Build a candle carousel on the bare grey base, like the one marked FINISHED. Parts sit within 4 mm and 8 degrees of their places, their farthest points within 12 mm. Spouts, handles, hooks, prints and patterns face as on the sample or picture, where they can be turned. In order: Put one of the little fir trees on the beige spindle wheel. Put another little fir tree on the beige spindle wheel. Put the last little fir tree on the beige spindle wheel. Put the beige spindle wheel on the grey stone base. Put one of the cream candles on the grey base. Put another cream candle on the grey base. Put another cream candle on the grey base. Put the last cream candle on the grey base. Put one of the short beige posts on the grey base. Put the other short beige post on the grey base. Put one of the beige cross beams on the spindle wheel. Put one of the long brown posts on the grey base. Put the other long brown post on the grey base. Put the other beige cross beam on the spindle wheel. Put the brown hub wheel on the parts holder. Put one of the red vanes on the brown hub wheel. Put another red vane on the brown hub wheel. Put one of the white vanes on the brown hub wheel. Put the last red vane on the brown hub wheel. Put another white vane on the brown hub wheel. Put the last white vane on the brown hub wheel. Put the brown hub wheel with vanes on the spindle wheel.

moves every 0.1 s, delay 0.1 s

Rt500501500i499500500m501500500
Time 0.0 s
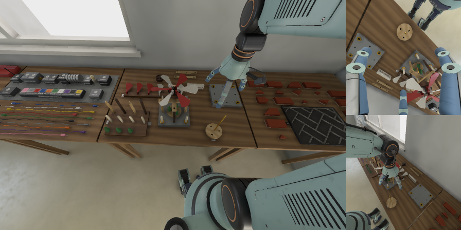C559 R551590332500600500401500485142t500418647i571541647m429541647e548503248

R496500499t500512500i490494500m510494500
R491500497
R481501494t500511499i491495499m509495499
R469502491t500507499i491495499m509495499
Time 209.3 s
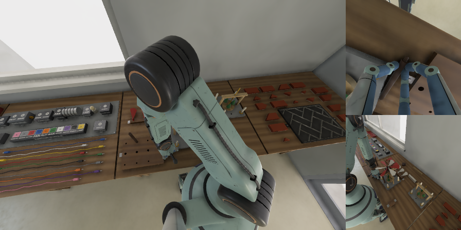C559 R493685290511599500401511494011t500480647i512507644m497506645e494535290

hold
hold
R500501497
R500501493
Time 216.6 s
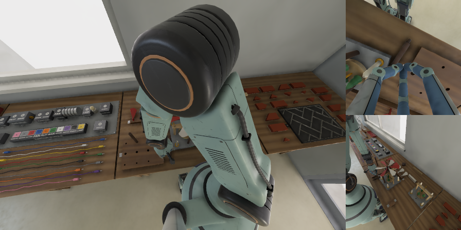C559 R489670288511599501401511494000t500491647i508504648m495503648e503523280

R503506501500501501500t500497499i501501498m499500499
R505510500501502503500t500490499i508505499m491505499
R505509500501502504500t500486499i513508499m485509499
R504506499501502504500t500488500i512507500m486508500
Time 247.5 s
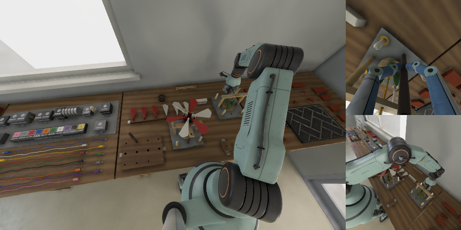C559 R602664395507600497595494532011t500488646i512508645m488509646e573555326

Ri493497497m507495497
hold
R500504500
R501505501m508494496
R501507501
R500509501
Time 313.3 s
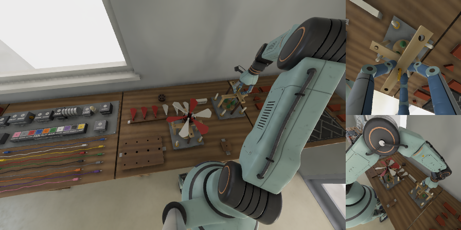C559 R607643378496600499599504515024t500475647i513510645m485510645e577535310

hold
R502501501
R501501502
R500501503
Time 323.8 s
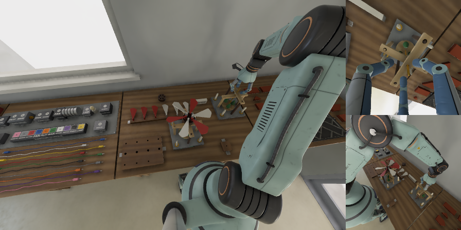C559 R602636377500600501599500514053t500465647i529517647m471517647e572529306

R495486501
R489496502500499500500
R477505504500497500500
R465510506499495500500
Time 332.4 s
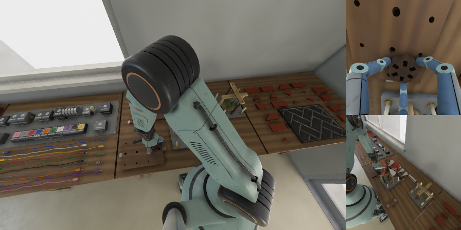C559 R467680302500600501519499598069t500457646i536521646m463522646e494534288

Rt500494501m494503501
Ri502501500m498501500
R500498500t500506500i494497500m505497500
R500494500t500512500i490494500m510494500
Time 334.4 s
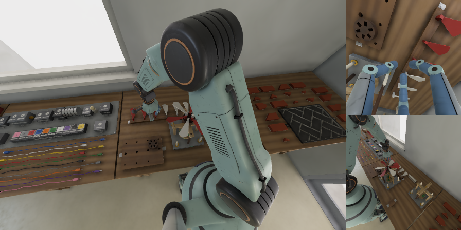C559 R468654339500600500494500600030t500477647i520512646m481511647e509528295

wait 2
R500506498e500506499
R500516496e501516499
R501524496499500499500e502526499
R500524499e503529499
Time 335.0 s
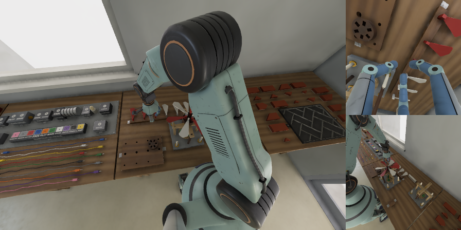C559 R468657337500600499494501600030t500477647i520512646m481511647e510531294

R500522502501500500500e504527498
R500519503e505523497
R500518503e504522497
R499517502e503522497
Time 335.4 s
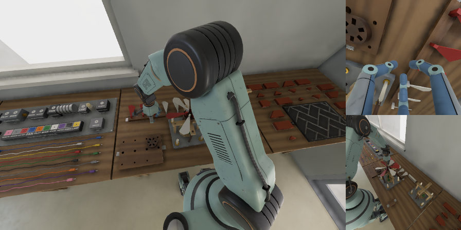C559 R468657337500600499494501600030t500477647i520512646m481511647e511532293

R499514502e504520496
R500508502501500500500e504514496
hold
hold
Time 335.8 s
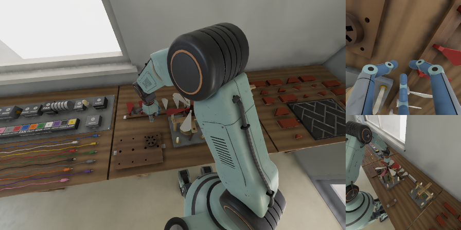C559 R468654338500600500494500600030t500477647i520512646m481511647e513530292

hold
hold
hold
R500498503
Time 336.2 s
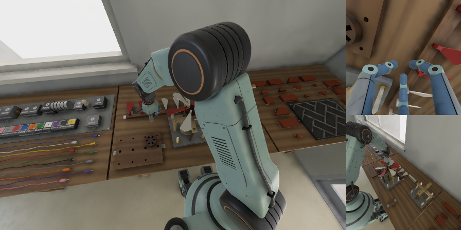C559 R468653338500600501494499600030t500477647i520512646m481511647e513530291

R500494508500499500500
R500489514500497500500
R500486518499495500500
R500491521499495500500
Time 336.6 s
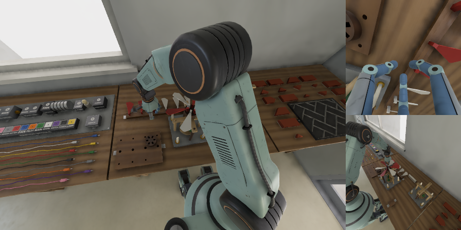C559 R468650342500600501491499600030t500477647i520512646m481511647e514530293

R500499521500496500500
R500505515500497500500
R500507508
R500505503
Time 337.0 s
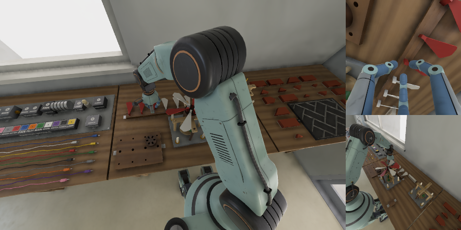C559 R468649349500600499486501599030t500477647i520512646m481511647e513534296

hold
hold
hold
R499504500
R499508501
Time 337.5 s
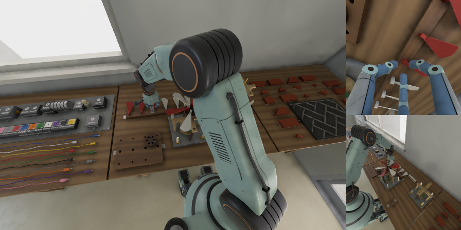C559 R468651350500600500486500599030t500477647i520512646m481511647e513534297

R499513501
R499517501501500500500
R499515501
R500510500
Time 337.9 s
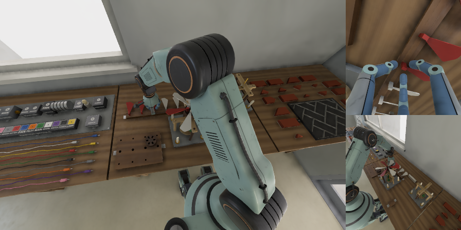C559 R467657350500600500486500599030t500477647i520512646m481511647e511538298

R500505500
R500502500
hold
hold
Rt500505500i496498500m504497500
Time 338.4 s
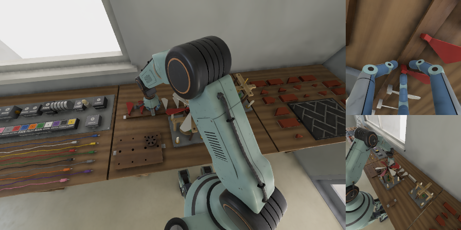C559 R467658350500600501486499599030t500477647i520512646m481511647e511538299

hold
Rt500505500i496498500m505497500
Rt500505500i496498500m505497500
Rt500505500i496498500m505498500
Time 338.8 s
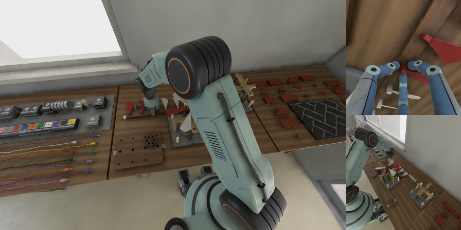C559 R467658350500600501486499599019t500483647i516509646m485508647e511538299

Rt500505500i496498500m505497500
Rt500505500i496497500m505497500
Rt500505500i496497500m505497500
Rt500505500i496497500m501500499
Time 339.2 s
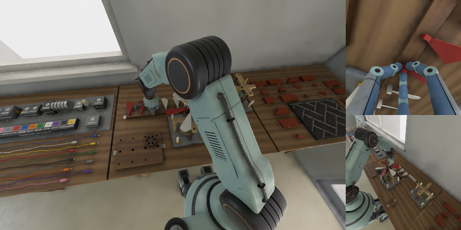C559 R467658350500600501486499599009t500488647i512507647m489506647e511538299

Rt500502499i498499499m504499498
R500500500t500504497i494498496m508496495
Rt500506496i492497495m510494495
Rm509495495
hold
Rm508497496
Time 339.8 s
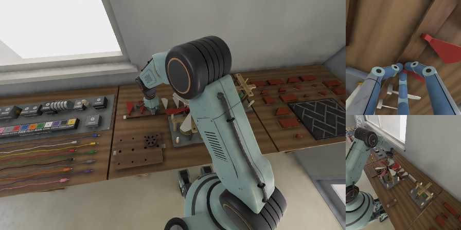C559 R467658350500600501486499599005t500491646i511505646m491504646e511538299

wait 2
R500493500
R500487500
R500486498500501500500
R500487495500503500500
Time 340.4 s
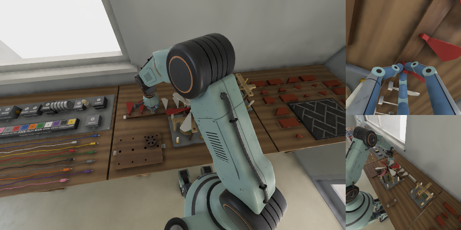C559 R467654350500600501486499599004t500491646i511505646m491504646e512536297

R501486486500509499500
R502485476500516499500
R502486470500524499500t500504498m509498496
R501487467500531498500
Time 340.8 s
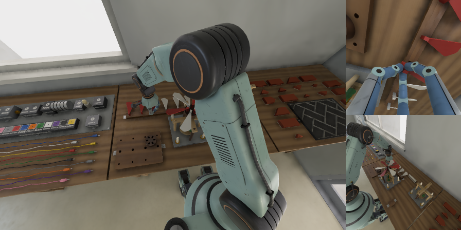C559 R468648341501600501509499600004t500491646i511505646m491504646e514529291

R499491467500534498500
R497495469500534498500t500505497i490497495m511497494
R498499470501535498500t500506497i489497495m512496494
R500501470502535498500i489496494
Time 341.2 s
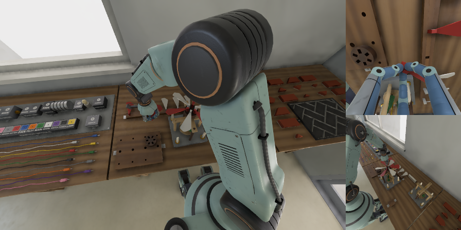C559 R467645327505600501557496582004t500492645i511506646m491504646e514524284

R502500470502534498500
R504499469501534498500
R505499466502534498500i489496494m513496493
R505498465502532498500
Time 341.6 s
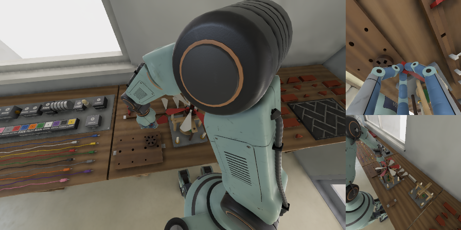C559 R469645314508600502589492544004t500492645i510506646m491504646e515520278

R505499466502527499500
R505500472501519499500
R504503482500511499500t500504498i490497495m511497495
R501505492t500502499i491498496m509498496
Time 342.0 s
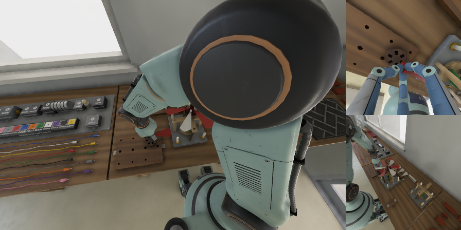C559 R471645302510599501598490515004t500492645i510506646m491504646e516517273

R500504498500501500500
Rm510497495
hold
hold
R500502500500500498500
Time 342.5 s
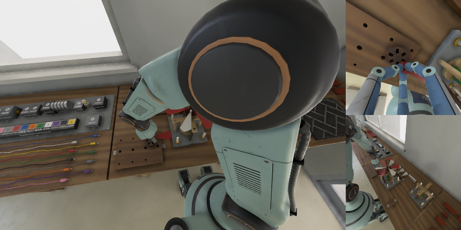C559 R471646301510599501598490515004t500492646i510506646m491504647e516517273

R500504500500499497500
R500505500499499496500
R500504499499499497500
Rm511498495
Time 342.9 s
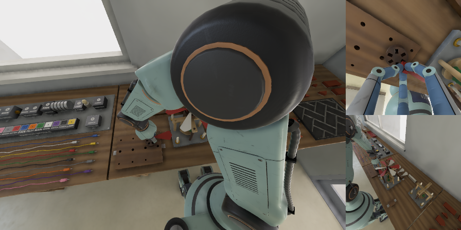C559 R471648301515599500598485516004t500492646i510506646m491504647e513519275

R500501500500500499500t500502499
hold
hold
R500502500
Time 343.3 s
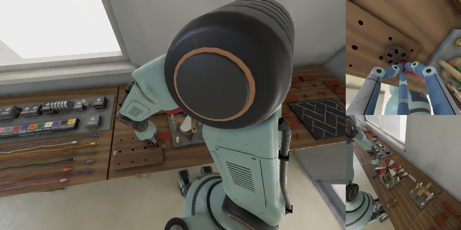C559 R471648301516599500597484516004t500492646i510506646m491505647e513519275

R500503500
R500505500
R500505500
R500505500
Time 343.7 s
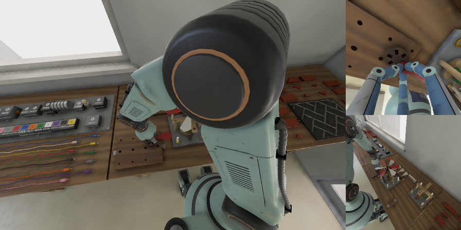C559 R471649301516599500597484516004t500492646i510506646m491505647e512520275

R500506500
R500506500i490498495m512497494
R500505500t500503499i489497495m513497494
Rt500504498i488497494m513497493
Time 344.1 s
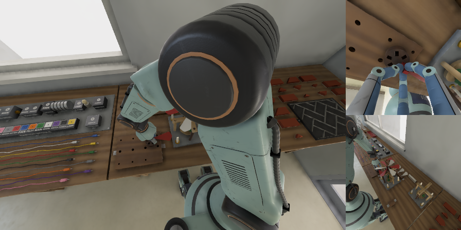C559 R471651301516599500598484516004t500492645i510506646m491504646e511521276

hold
hold
R501501500t500502499i494498497m507498497
R501499500t500499500i500500501m500500501
R501496500500500502500t500498500i502501500m498501500
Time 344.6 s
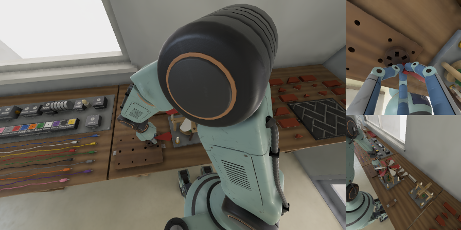C559 R471651301516599500598484516005t500492645i511506646m491504647e511521276

R502492500500501505500t500497500i502502500m498502500
R504489501500502507500i501501499
R505488501500502508500
R503490501500501508500t500498500m499501500
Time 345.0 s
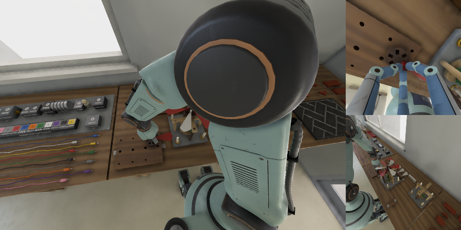C559 R472647301506600500599494514010t500489645i513507646m489506647e517517274

R503492501500501507500t500498501i499500501
Rt500497501m499501500
Ri500500501
hold
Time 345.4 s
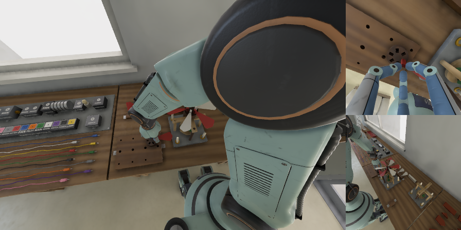C559 R473645301500600500599500513012t500487646i512507647m488507647e521515272

hold
Rt500504500i496497500m504497500
R500501500
R500502500t500505500i495497500m505497500
R500504500t500505500i495497500m505497500
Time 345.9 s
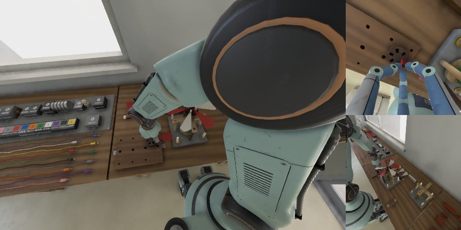C559 R473645301500600500599500513006t500489646i510505647m491505647e521515273

R500506500t500504500i495497500m505497500
R500507500t500505500
R500509500t500503498i495497497m505497497
R500513500t500507496i489494493m510494493
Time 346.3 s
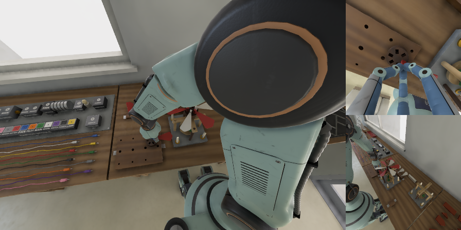C559 R472647302500600500599500513000t500492648i507504648m493504648e519516274

R499514500t500508495i488494492m512494492
R499513499t500509495i487494492m513494492
Rt500509495i486493492m514493492
Rt500509495i485492491m515492491
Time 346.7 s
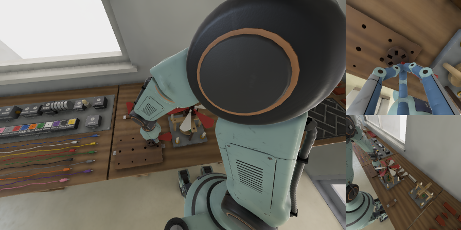C559 R472650302500600501599500513000t500493646i507503647m493504647e517517275

R500512500t500510494i484492490m516491490
Ri483491489m517491489
R499511500t500510494
R499506500t500504497i490495493m511495493
R499500500t500492500i503503498m498502498
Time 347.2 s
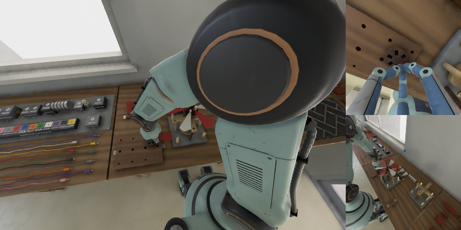C559 R472650302500600500599500513000t500494645i507503646m492503646e518517275

R499494501t500484501i512508500m489508500
R498489503500498501500t500485502i513509501m487509501
R494487510500493501500i511507502m489507502
R489487519500488500500i505503501
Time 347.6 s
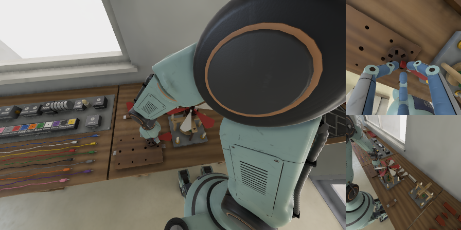C559 R471646304499600500598500517027t500478647i518511646m482511646e520516274

R484487527500479499500t500499500
R481487531500472500500
R482488531500468500500
R484490529500466500500
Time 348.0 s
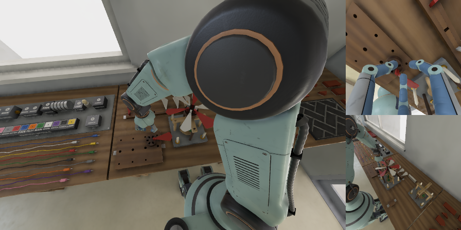C559 R464640316500600500585500553030t500477647i520512647m480512647e517519278

R485493528500466500500
R485497528501466500500
R486503528501467501500
R486509527500467501500
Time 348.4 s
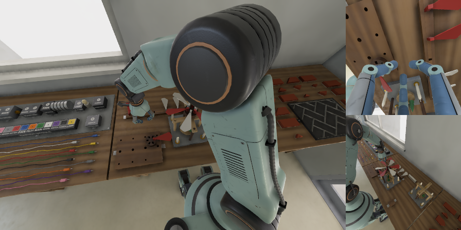C559 R458639328500600500548500588030t500477647i520512647m480512647e513524283

R486513528500467500500
R485515529501467500500
R484517530501470500500
R484517529501475500500
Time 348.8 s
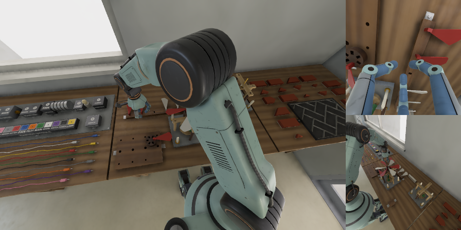C559 R451645341500600500502500600030t500477647i520512647m480512647e506534292

R488514522500483501500
R493510513500491501500
hold
R499501501
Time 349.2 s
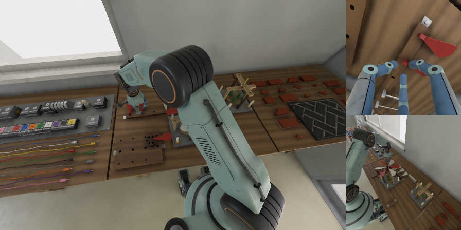C559 R448650347500600499486501599030t500477647i520512647m480512647e502541296

hold
hold
R500504500
R500508500
R500514500501500500500
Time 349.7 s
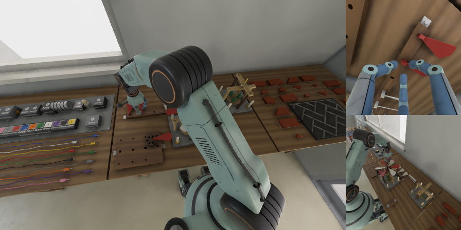C559 R448651347500600500486500599030t500477647i520512647m480512647e502542296

R500518501
R500516500
R500511500
R500505500
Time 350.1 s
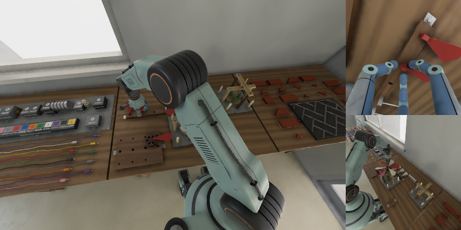C559 R448658347500600500486500599030t500477647i520512647m480512647e501545298

hold
hold
Rt500505500i496498500m505497500
hold
Rt500505500i496497500
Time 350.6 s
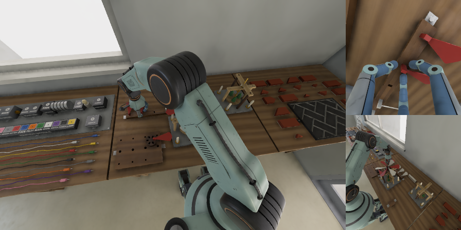C559 R448658348500600500486499599026t500480647i519511647m482511647e500545298

Rt500505500i496497500m505497500
Rt500505500i496497500m505497500
Rt500505500i495498500m505497500
Rt500505500i495498500m505497500
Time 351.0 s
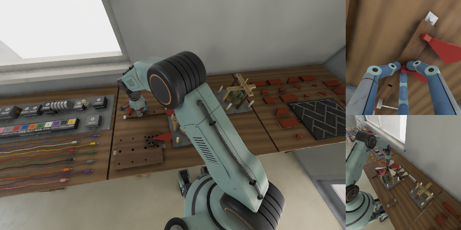C559 R448658348500600500486499599015t500485647i514508647m487508647e500545298

Rt500505500i495498500m505497500
Rt500505500i499500500m501499499
Rt500502498i496498497m505498497
Rt500505497i492495495m509496495
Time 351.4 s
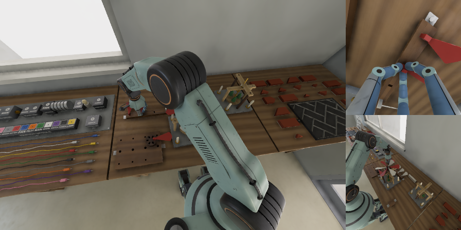C559 R448658347500600500486500599007t500490647i511506647m490505647e500545298

Rt500508495i488493493m513494493
hold
Ri489496495
Ri489497495
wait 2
R500494500
R500487500
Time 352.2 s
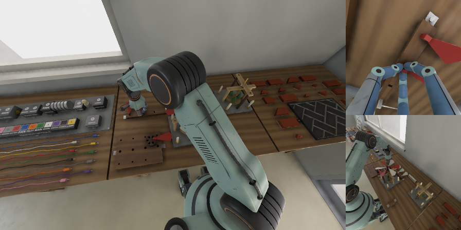C559 R448658347500600500486499599004t500491646i510504646m491504647e501545297

R501483498
R503482494500498500500
R507480486500496500500
R511478477501493500500
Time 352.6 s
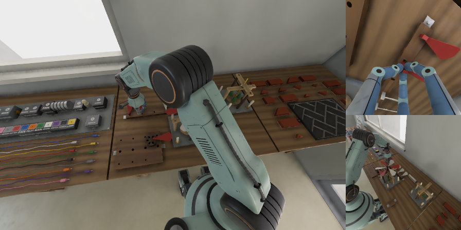C559 R449650345499600501483499599004t500492646i510505646m491504647e504539294

R514477467502489501500
R516479460502485501500
R519487454503482501500
R520494450503481501500t500506497i488497494m512496493
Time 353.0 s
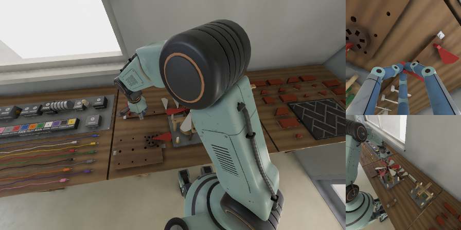C559 R454641331497600504466495594004t500492646i510505646m491504647e510527286

R520497449503482501500
R520499452503484501500
R517500460502489500500
R512501471500493500500
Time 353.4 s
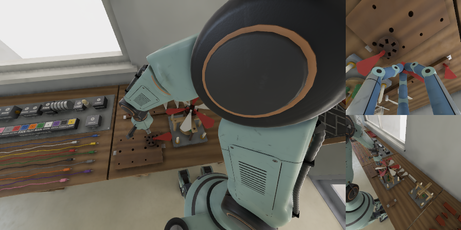C559 R464640308494599509442489581004t500492646i510505646m491504646e520514272

R506504484
R503505494
R501504499
hold
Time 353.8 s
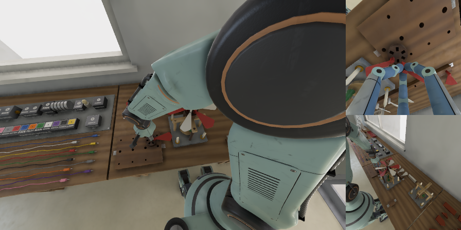C559 R466641304493599508440490579004t500492646i510505646m491504646e522513270

hold
hold
R499506500501499501500
R499512501501498502500
R499514501501497503500
